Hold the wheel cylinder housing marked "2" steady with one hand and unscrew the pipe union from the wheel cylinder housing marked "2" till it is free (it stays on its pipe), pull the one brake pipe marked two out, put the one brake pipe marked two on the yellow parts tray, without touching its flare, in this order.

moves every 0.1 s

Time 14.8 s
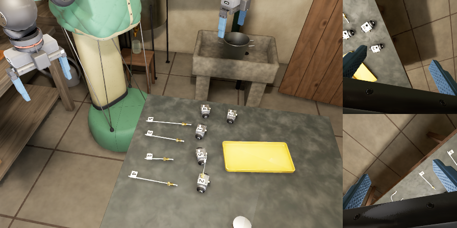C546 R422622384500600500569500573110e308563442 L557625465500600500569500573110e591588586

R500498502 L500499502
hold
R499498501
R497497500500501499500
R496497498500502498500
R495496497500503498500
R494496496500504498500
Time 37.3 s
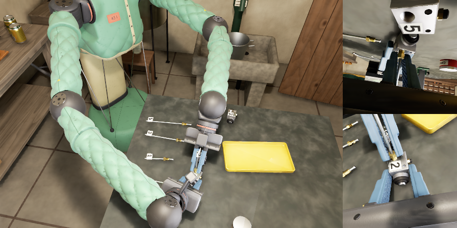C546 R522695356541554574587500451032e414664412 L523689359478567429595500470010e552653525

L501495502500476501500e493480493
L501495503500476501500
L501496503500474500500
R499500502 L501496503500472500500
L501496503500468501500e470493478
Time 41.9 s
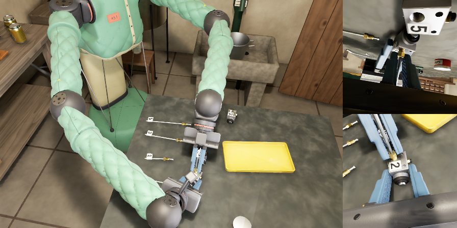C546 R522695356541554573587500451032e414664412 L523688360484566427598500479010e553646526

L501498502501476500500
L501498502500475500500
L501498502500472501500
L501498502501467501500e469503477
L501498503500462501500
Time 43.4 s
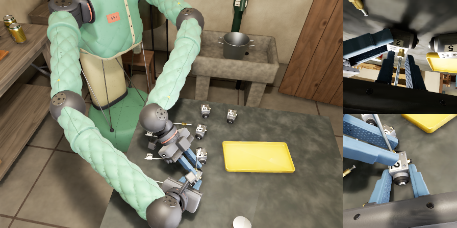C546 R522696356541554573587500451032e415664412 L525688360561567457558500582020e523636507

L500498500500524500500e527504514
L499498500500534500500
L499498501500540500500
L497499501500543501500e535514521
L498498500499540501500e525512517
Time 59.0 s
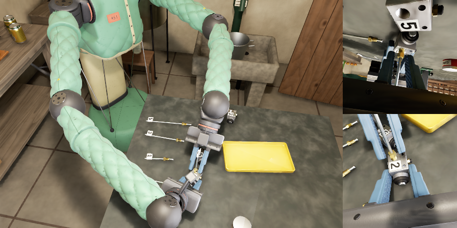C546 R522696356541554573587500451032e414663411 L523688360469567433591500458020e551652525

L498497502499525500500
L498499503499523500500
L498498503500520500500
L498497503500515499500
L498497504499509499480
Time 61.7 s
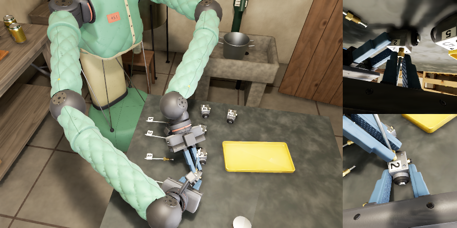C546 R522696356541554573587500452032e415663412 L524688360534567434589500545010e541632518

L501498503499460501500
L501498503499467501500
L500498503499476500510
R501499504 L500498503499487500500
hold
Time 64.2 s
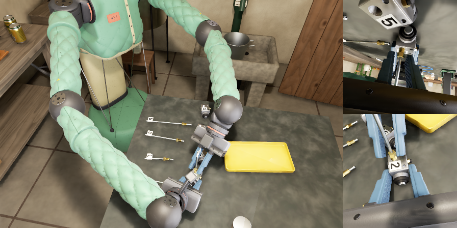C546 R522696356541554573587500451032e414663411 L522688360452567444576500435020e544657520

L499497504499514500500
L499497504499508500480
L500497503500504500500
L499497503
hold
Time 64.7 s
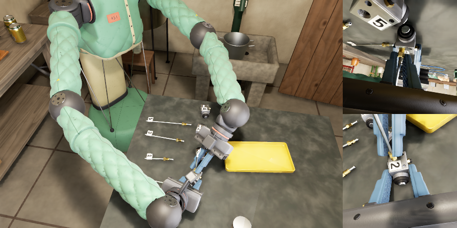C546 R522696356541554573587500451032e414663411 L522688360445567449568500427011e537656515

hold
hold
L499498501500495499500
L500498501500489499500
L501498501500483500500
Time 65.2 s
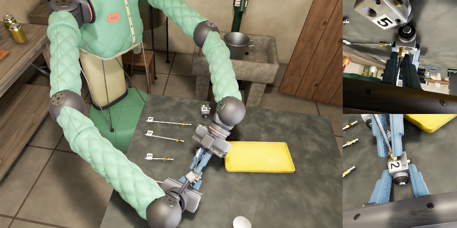C546 R522696356541554573587500451032e414664411 L522688360452567443576499435010e541657518

L501498501500478501500e514498510
L501498501500476500500
L501498501500475500500
L500498501500475501500
R500499502 L500498501500477501500
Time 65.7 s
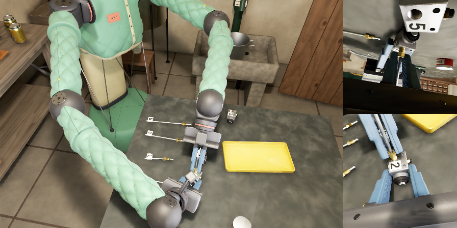C546 R522696356541554573587500451032e414664411 L523688360482566427597500476010e553649526

L500498502501478500500e490476493
L500498502501477501500
L500499502501475501500
L500499502501473501500
L501498502500467501500e471505479
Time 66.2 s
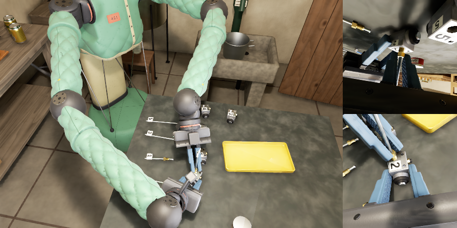C546 R522696356541554573588500452032e415664412 L524688360518567428597500524010e548633523

L501498503500462501500
L501498503500459501500
L500498503500461501500
L500498503499467501500
L499498504499476501510
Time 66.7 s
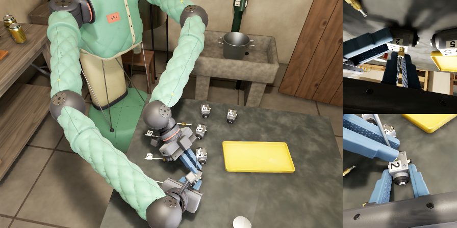C546 R522696356541554573587500451032e415663412 L525688360559567455561500580010e526635509

R501499504 L499498504499487501500
hold
hold
L501499502500501500500
L500499501500505500500e495506498
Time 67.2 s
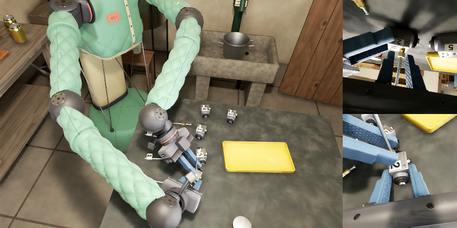C546 R522696356541554573587500451032e414664411 L524688360562567458556500583020e521636507

R500499503 L500498501500511500500
L500497501500522500500
L499499501500531500500
L499499500500538500500e539511521
L497499500500540500500
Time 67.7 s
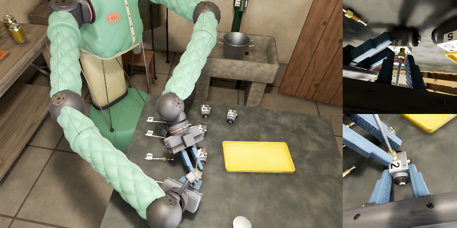C546 R522696356541554573587500451032e414664411 L524688360533567433590500544020e539634517

L497498501500538500500
L498498501500533501500e517523511
R499499502 L498498501499528501500
L498498501499525500500
L499498501500523500500
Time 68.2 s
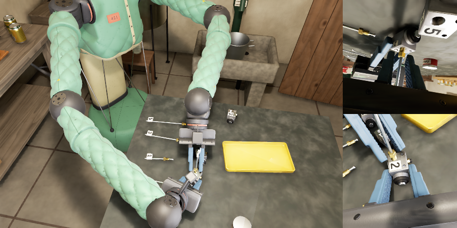C546 R522696356541554573587500451032e414664411 L523688360493567426599499490020e552642525

L498498502500522500500
L498499502499522500500
L498499502500522500500
R500499503 L498498502500524500500
L497497502500525500500e466518478
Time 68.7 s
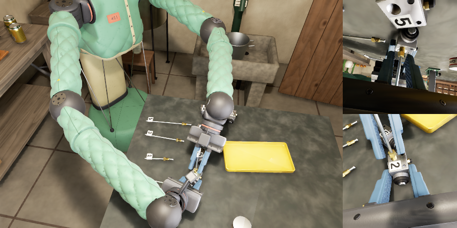C546 R522696356541554573587500451032e414664411 L523688360462567436586500449020e549655523

L499499503500523500500
L498498504499520500500
L499498504499514500500
R500499502 L499497504500509500480
hold
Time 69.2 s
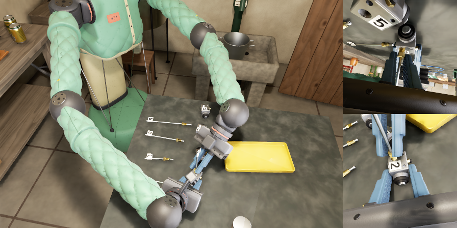C546 R522696356541554573587500451032e414664411 L522688360445567449568500427010e538657516

hold
hold
R500499502
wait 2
L499497501500495500500
L500497500500489500500
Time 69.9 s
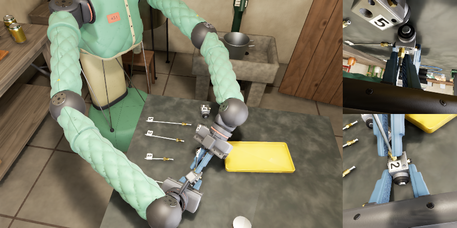C546 R522696356541554573587500451032e414664411 L522688360448567447572500430010e539657516

R500499503 L501498500500483500500e509501506
L501498501500478500500
L501498501500476499500
L501498501500475500500
R500499503 L500498501500475501500
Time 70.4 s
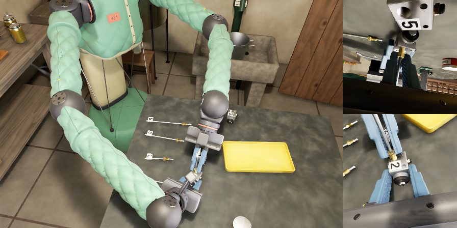C546 R522696356541554573587500451032e414664411 L523688360475566429594500467010e551652525

Re521501505 L500498501500477501500e496478496
L500498501500477500500
L501498501501476500500
L501498502501476501500
L501498502500473501500
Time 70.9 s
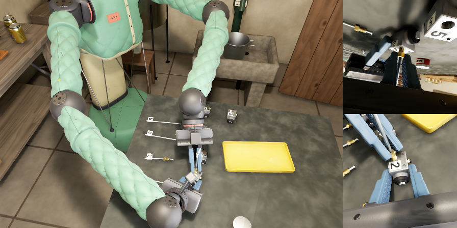C546 R522696356541554573587500451032e415664412 L524688359510567426599500512010e550636524

L501498502500467501500e471508479
L501498502500462501500
L501498503500460501500
L501498503499461501500e441509465
L500498503499467501500
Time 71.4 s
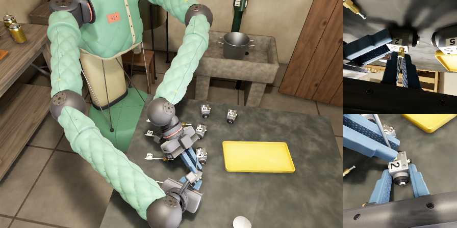C546 R522696356541554573587500451032e415664412 L525688360556566450567500574010e531635511

L500498503499477501510
R501499504 L500498503500488501500
L500498503500496501500
hold
L500499503500501500500
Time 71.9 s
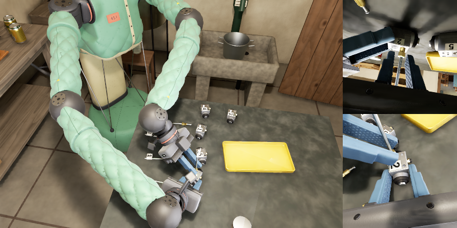C546 R522696356541554573587500451032e414664411 L525688360562567459555500584020e521636506

L500499502500505500500
R499499503 L500498501500511500500
L500498500500521500500e522504511
L499498500500530500500
R500499503 L499498501500538501500
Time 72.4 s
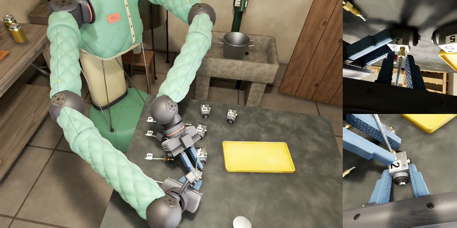C546 R522696356541554573587500451032e414664411 L524687360543567439582499558020e534635513

L497499501500541501500e537516522
L498499501499537500500
L497498500499533500500
R499499502 L497498501500528501500
L498498501500525500500
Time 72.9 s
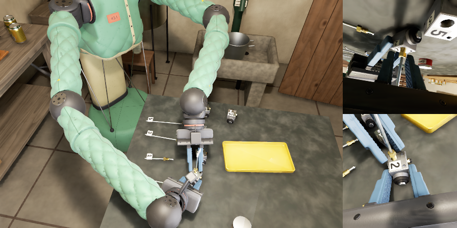C546 R522696356541554573587500451032e414664412 L523688359503567426600500504020e551641524

L499498502499523500500
L498499502499522501500
L498499502500523501500e487530492
L498498502500523500500
L498497502500524499500
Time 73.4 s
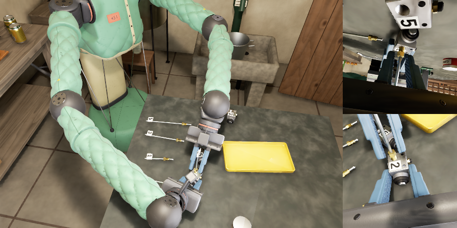C546 R522696356541554573587500451032e414664412 L523687360471567431592500461020e551653525

R500499503 L498499503500524500500
L499498503499523500500
L498498503499520500500
L498497503500515500500
L498498504500509499480
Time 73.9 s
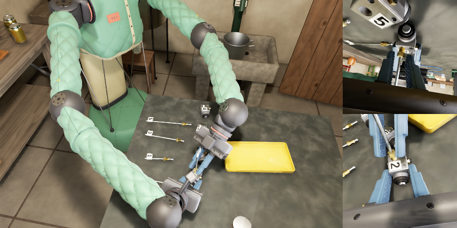C546 R522696356541554573587500451032e414664411 L522688360447567448570500429020e538657516

hold
R500499503 L500497503500501500500
hold
hold
hold
L500497502499495500500
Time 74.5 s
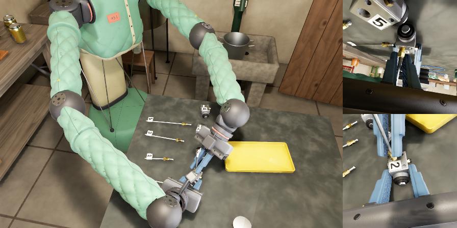C546 R522696356541554573587500451032e414664411 L522688360445567450568500426010e537657515

L500498501499489500500
L501498501500483500500e510502507
L501498501501478500500
L501498501501476500500
L501498501500475500500e508486505
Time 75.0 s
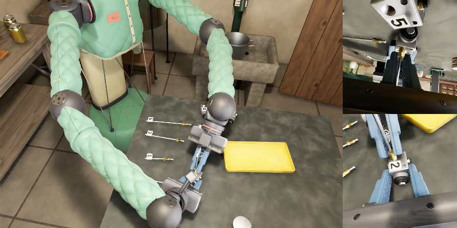C546 R522696356541554573587500451032e414664412 L523688360466567434588499453010e549656523

R499499502 L501498501500476501500
L501498501500476501500
L501498502500477500500
L501498502500476500500e487478490
R500499503 L501498502501475501500
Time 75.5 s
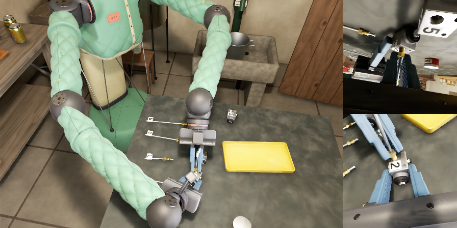C546 R522696356541554573587500451032e414664412 L523688359499566425600499497010e552640525

L501498502501472501500
L501498502500467501500e471508479
L501498503500462501500
L501498503500459501500
L501498503500460501500
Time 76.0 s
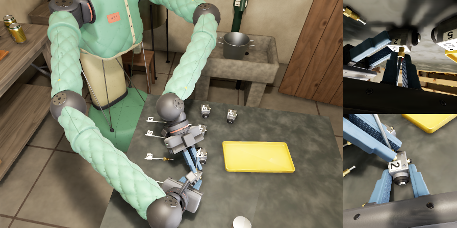C546 R522696356541554574588500452032e415664412 L525688360544567440581499558010e537636515

L500498503499468501500
L500498503499478501510e453513476
L500498503499488501500
R501499503
L501499503500499501500
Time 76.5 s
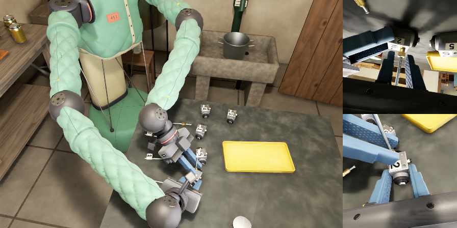C546 R522696356541554573587500451032e414664412 L525687360563566459555500584020e521637507

L500499502500501501500
L498499502500506500500
R500499503 L499498501500513500500
L500498500500524500500e526503513
L500499500500534500500
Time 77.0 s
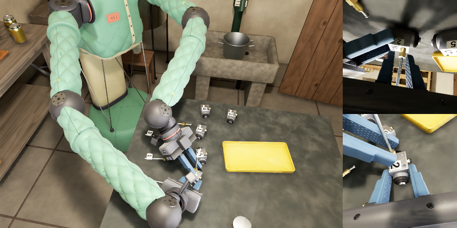C546 R522696356541554573587500451032e414664412 L524688360553567448570500571020e530636511

L499498501500541500500
L497498501500543500500e535515521
L497498501500539500500e523513515
L497497501499534501500
R499499502 L497498501499529501500
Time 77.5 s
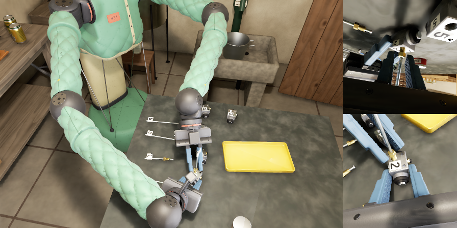C546 R522696356541554573587500451032e414664412 L523687360506567426600500507020e550639524

L499499501499527500500
L498498501500526500500
L498498502500525500500
L497498502500527500500e478531486
L498499503500528500500
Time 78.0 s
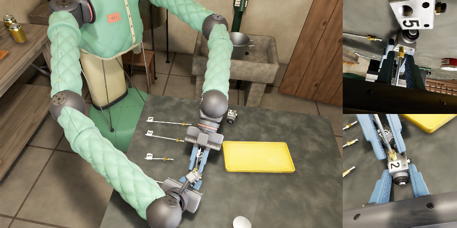C546 R522696356541554573587500451032e414664412 L523688360474567431593500464020e550653524

R500499503 L498498503499527500500
L498498503499524500500
L498498503500518500500
L498498504500511500480
L499498504500505500500
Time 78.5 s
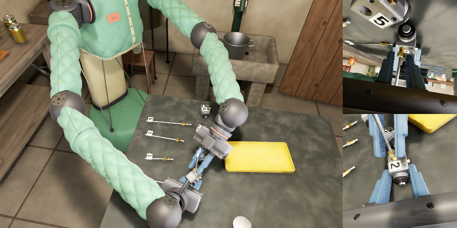C546 R522696356541554573587500451032e414664412 L522688360447567448570500429020e538657516

R500499503 L500497504
hold
hold
hold
L500497502499495499500
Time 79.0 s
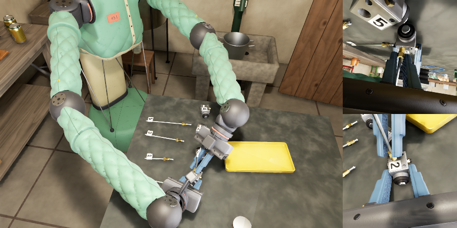C546 R522696356541554573587500451032e414664411 L522688360445567449568500427011e537657515

L500497501500489499500
L501497501500483500500e510500507
L501497500500478500500
L502497501500476500500
L501497501500475500500
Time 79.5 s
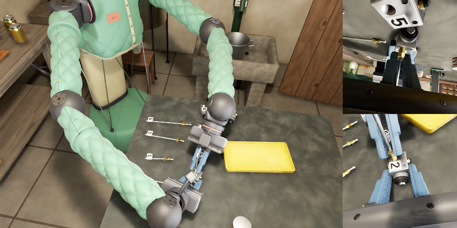C546 R522696356541554573587500451032e414664412 L523688360463567436586499449010e549655523

R499499502 L501497502500476501500e503481501
L501497502500476501500
L501498502500477500500
L501498502500477500500
L501498502501475501500
